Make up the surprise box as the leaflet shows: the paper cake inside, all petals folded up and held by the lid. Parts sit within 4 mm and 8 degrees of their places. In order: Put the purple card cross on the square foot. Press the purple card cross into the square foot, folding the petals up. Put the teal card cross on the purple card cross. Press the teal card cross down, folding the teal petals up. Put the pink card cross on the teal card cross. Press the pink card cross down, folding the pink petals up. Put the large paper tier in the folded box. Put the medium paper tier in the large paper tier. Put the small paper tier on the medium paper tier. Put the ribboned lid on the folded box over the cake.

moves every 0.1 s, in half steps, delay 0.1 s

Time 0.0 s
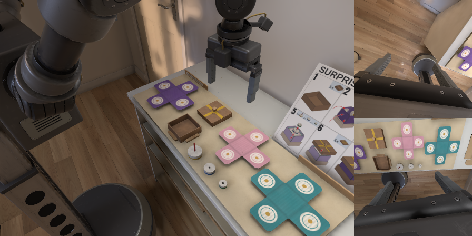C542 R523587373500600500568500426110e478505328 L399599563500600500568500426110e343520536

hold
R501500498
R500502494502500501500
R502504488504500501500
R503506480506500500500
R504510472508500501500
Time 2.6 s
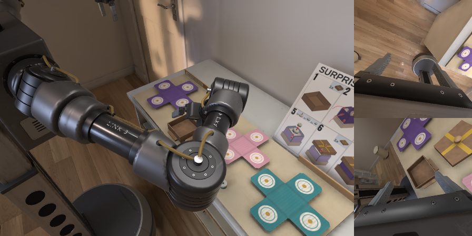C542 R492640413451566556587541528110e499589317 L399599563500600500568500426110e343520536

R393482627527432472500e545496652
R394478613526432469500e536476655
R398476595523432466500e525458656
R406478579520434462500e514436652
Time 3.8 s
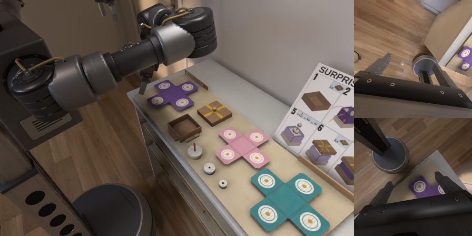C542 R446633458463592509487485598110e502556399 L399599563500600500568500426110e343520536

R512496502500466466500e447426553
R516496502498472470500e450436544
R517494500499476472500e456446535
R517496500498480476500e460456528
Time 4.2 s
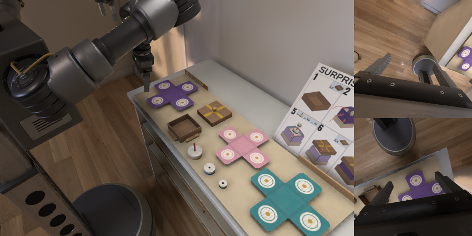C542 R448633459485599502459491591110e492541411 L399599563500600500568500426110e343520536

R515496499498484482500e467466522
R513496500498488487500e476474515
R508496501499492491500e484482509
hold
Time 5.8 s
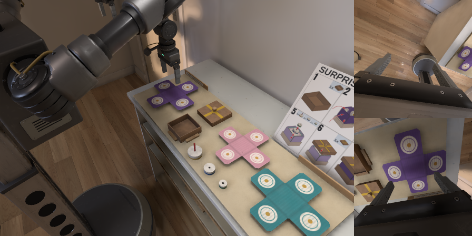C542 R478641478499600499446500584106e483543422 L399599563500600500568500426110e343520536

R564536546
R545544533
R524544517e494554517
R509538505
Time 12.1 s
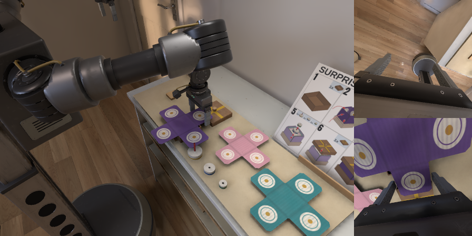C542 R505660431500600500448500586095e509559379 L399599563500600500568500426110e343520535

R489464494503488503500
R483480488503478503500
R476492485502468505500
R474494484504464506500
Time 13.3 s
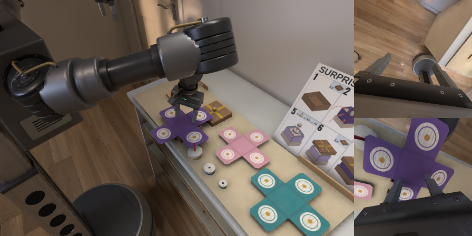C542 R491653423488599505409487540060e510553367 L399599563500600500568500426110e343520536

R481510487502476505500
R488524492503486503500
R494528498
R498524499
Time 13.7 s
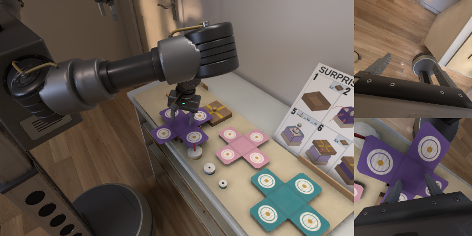C542 R487655420483598504404483522060e510555366 L399599562500600500568500426110e343520536

R500520500
R500524500
R500528500501500504500
R500528500500500506500
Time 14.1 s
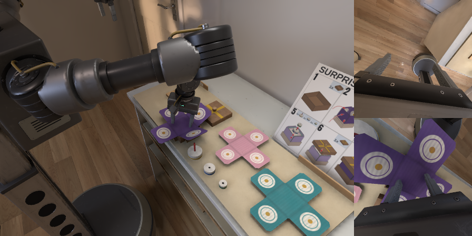C542 R486658420485599504404484522059e511557366 L398599562500600500568500426110e343520536

hold
hold
R503518499497500490500
R504512499494500475500
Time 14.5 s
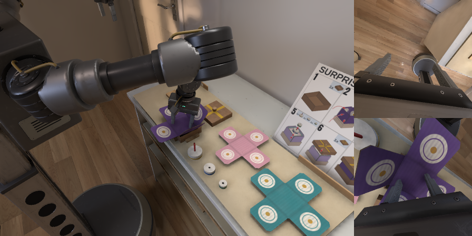C542 R486658420483599504404483522059e511558366 L398599562500600500568500426110e343520536

R511510498492500469500e496508541
R518510498494500475500
R523508495497500484500
R524510494498500489500
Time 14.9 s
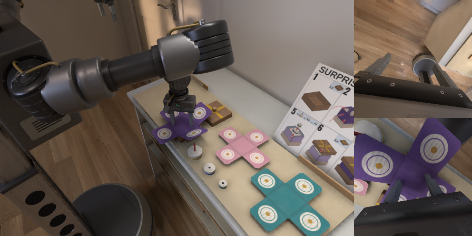C542 R487658420501600500402501522060e510557373 L398599563500600500568500426110e343521535

R519512494497502486500
R517514495494502481500
R515522495494502476500
R514528497494500476500
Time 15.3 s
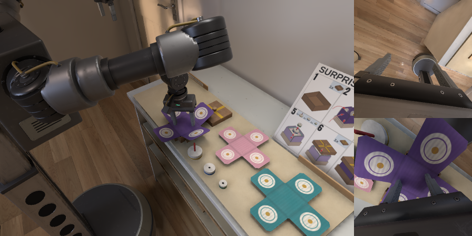C542 R489658420509600498403510522061e509556376 L398599562500600500568500426110e343520535

R514530497496500482500
R512528496497500486500
R506520496
R501516498
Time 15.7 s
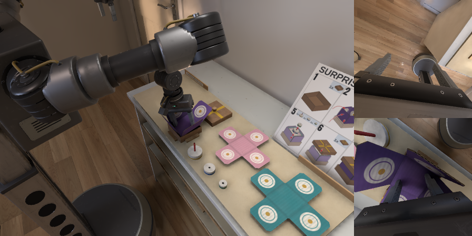C542 R489659420518598497404519522060e508557382 L398599562500600500568500426110e343521535

R494518500499502504500
R489520502500500511500
R487524500503500522500
R491526501504500529500
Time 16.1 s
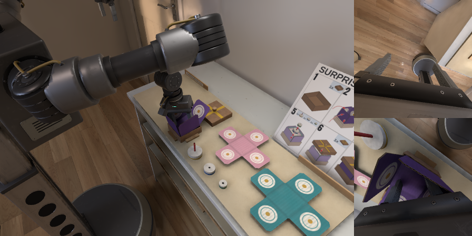C542 R488661420515599497404515522059e508557383 L399599562500600500567500426110e343521535

R497522501506500525500
R500522500504500518475
R504516499
R506512500
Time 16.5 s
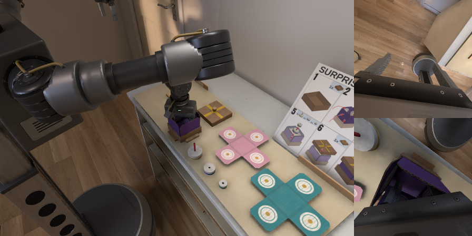C542 R487665420499600500403499522059e510562374 L399599562500600500568500426110e343521535

R504506499501500498500
hold
hold
hold
hold
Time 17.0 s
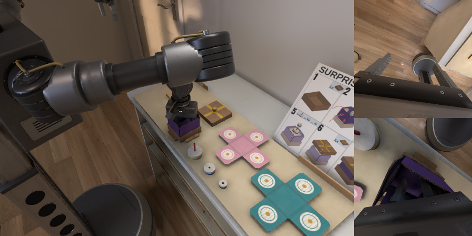C542 R488665420500600500403500522034e510563373 L399599563500600500568500426110e343520535

hold
R498484499
R498458499
R500424500
R501404498e492428482
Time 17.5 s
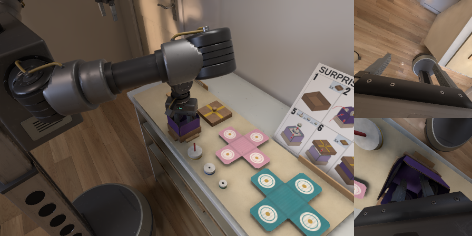C542 R488660420500600500402500522035e510560372 L399599563500600500568500426110e343521535

R506402494500498500500
R513414488500494500500
R530440468498488499500
R552466451497482501540
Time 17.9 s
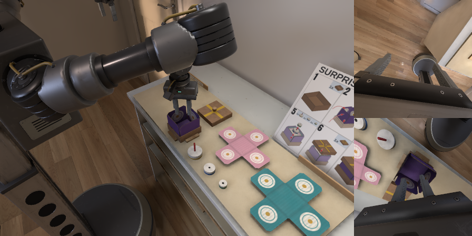C542 R490641418500600501402500519035e509547366 L399599563500600500568500426110e343520536

R568492435499476502540
R578506424500472500540e497510414
R582512421500470500540
R582512421500470500540
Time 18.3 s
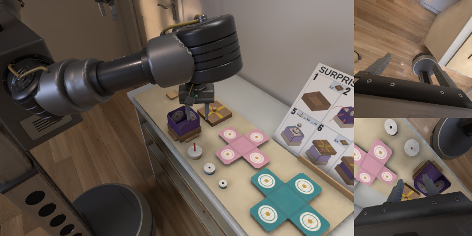C542 R504639404500600500400500502057e508546350 L399599562500600500568500426110e343520536

R582512421500470500531
R582512421499470497500
R582512421499470497500e487512447
R582510421499470497500e487510453
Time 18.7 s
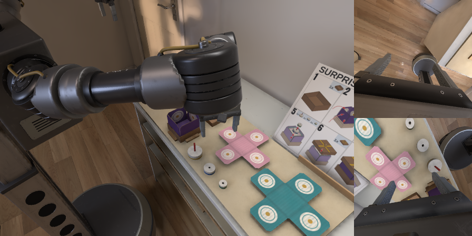C542 R521642388499600500402499481096e506550334 L399599563500600500568500426110e343520536

R581510423500470500500e489510464
R581510423500470500500
R580512425499472497500
R578514426499472497500e500520489
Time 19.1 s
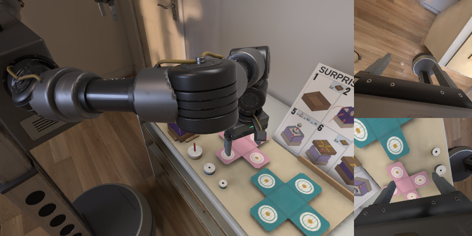C542 R537644372499600501408499461096e504553326 L399599563500600500568500426110e343520536

R565522438498476499500e503524497
R546532455500484500500e505522504
R527538478499490497500e506524506
R512536491499496497500e505528504
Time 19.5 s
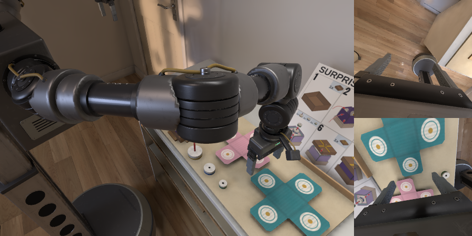C542 R549649360499600500415499448096e504557325 L399599562500600500568500426110e343520536

R503522499
hold
hold
hold
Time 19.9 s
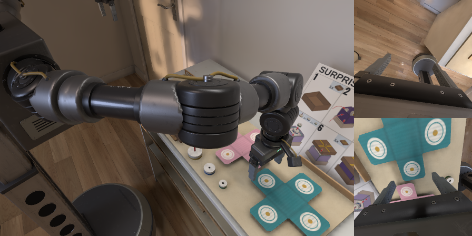C542 R550653360500600500415500447096e505561326 L399599563500600500568500426110e343520536

hold
R499516502
R497532501
R497546501
R499548502
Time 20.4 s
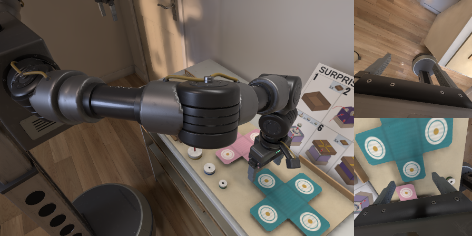C542 R550656360500600500415500447096e505562326 L399599563500600500568500426110e343520536

R500544500
R500532500e502522505
R500518500e500520500
Re501506498
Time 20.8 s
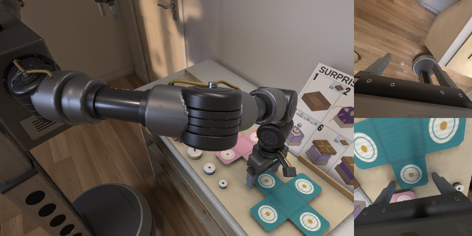C542 R550664360500600500415500447096e506566328 L399599563500600500568500426110e343520536

hold
R500498500500500500471
hold
hold
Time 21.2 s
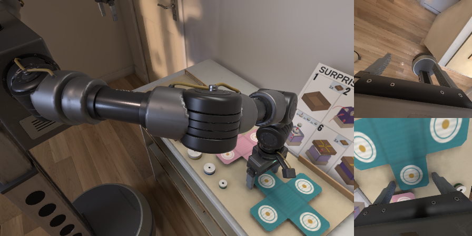C542 R550666360500600500415500447096e506567328 L399599563500600500568500426110e343520536

hold
hold
hold
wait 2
R500478500
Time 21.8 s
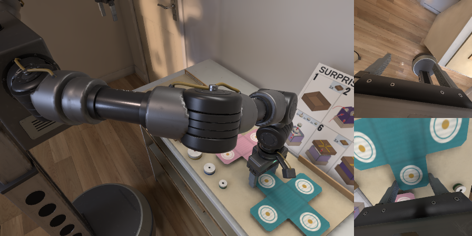C542 R550666360500600500415500447075e506567328 L399599563500600500568500426110e343520536

R497456501
R491434507
R481428519
R465438538
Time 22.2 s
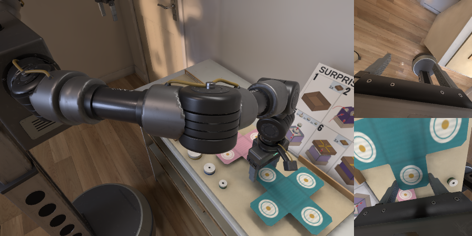C542 R549656361500600500415500447075e505564326 L399599562500600500568500426110e343520536

R448458556
R434476572
R427484578
R424490581
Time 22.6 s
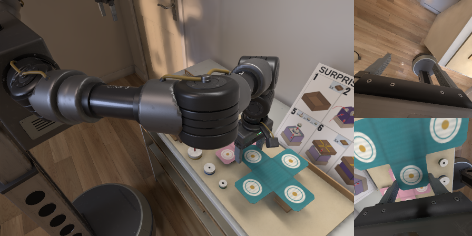C542 R538648373500600500415500447075e505560326 L399599563500600500568500426110e343520536

R424490581
R424488581e513486547
R424488581e513480553
R424488581e512478566
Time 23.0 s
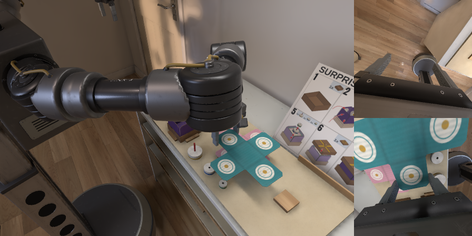C542 R524646387500600500415500447075e507558333 L399599562500600500568500426110e343520536

R423488583e511472576
R423490583e509472582
R424490581e506476585
R424488581e502480588
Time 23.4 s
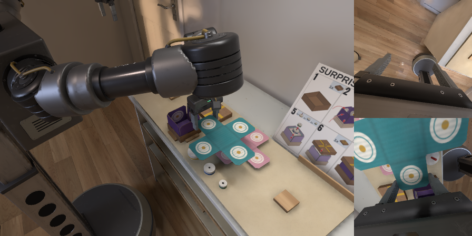C542 R507644406500600500415500447075e509553348 L399599563500600500568500426110e343520536

R422488580e499486591
R422488580e493486595
R425490579e488488598
R427490578e483486596
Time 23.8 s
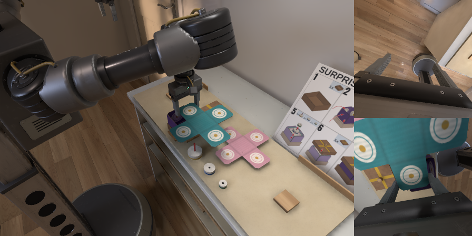C542 R491641423500600500415500447075e509549367 L399599563500600500568500426110e343520536

R431492573
R445504559
R459518543
R477530524
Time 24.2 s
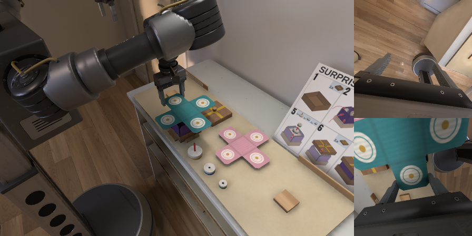C542 R478641437500600499415499447075e505548386 L399599563500600500568500426110e343520536

R492532510
R499522502
hold
hold
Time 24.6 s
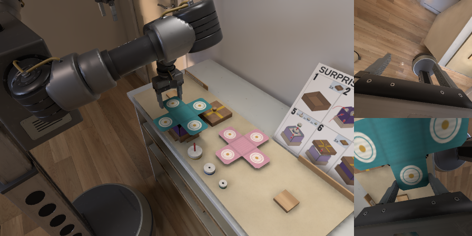C542 R477646439500600500415499447075e505552391 L399599563500600500568500426110e343520536

hold
hold
R500506500
R498510499
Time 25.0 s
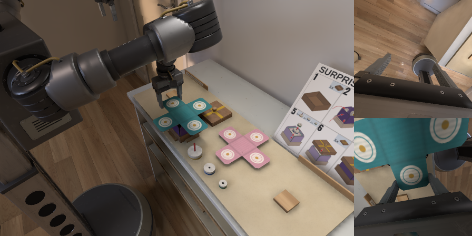C542 R476646439500600500415500447075e505552391 L399599563500600500568500426110e343520536

R498510499
R500506500
R500504500
R501502498500500500511
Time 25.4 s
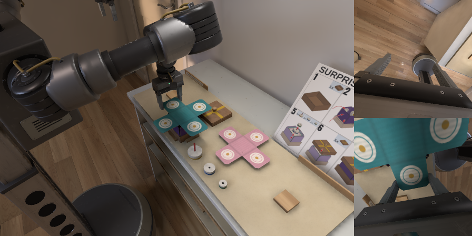C542 R476648439500600500415500447075e505553392 L399599563500600500568500426110e343520536

R501502498
hold
hold
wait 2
R500480500
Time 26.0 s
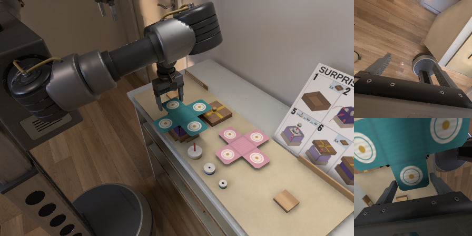C542 R476648439500600500415500447086e505554392 L399599563500600500568500426110e343520536

R502464494500500500460
R512466479500500500460
R522478461500498500460
R538490441500500500460
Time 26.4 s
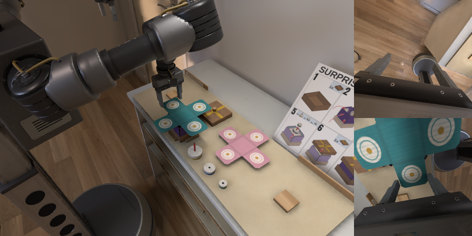C542 R477643437500600500415500447066e505550389 L399599563500600500568500426110e343520536

R547496430500500500474e520494416
R547500430e515494418
R536502441
R522514463
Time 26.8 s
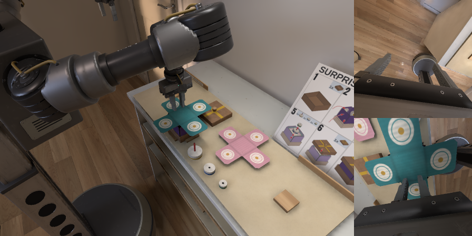C542 R486642424500600500415500447025e508549373 L399599562500600500568500426110e343520536

R510528484
R503536497
R502536501
R500548500
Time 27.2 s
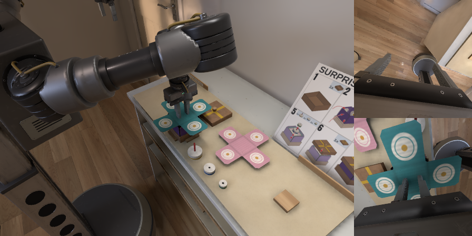C542 R489646419500600500415500447025e510552368 L399599563500600500568500426110e343520536

R501570498
R503576499
R502566501
R498548499
